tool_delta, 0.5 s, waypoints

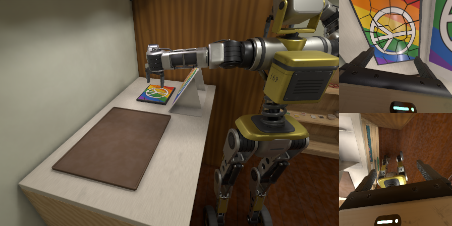R 557 183 1023, 0 100 0, 100 0 6, 110. L -92 477 1084, 0 100 0, 77 0 -64, 110. Base. Camera 1441, 0 54 84, 100 0 0

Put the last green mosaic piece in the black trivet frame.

L507467446500500500501 B500500500
